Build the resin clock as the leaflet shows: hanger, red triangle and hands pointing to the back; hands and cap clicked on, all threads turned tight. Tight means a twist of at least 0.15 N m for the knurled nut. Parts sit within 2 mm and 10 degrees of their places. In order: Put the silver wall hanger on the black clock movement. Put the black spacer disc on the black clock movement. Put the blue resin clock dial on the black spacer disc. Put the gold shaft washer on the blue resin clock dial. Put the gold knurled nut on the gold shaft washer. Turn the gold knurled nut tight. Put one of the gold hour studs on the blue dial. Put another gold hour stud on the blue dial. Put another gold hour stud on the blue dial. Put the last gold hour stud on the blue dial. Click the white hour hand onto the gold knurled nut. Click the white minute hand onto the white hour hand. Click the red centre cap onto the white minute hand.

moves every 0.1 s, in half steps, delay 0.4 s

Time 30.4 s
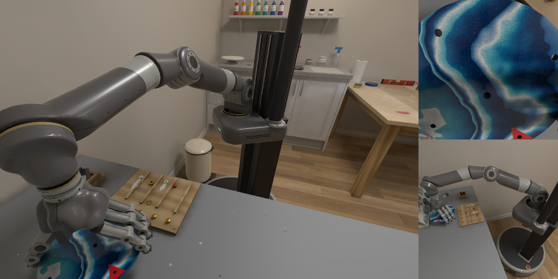C530 R439603313503600501598497522152t500387662i530604669m500608666r470605669e479523402

R427490601500550500500
R427496601502550500500
R427500601502550500500
R427506601500550500500t500523512m500490506
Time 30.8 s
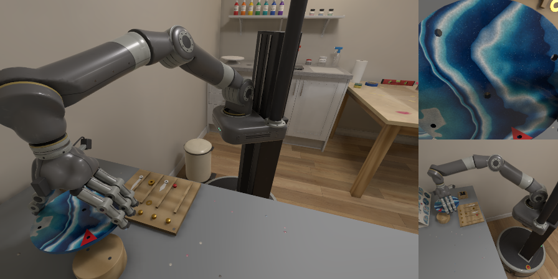C530 R424596332503600499599497487152t500387662i530604669m500608666r470604669e473510418

R427512599500550500500
R433516592500546500500
R443520580502540500500
R459516556502528502500
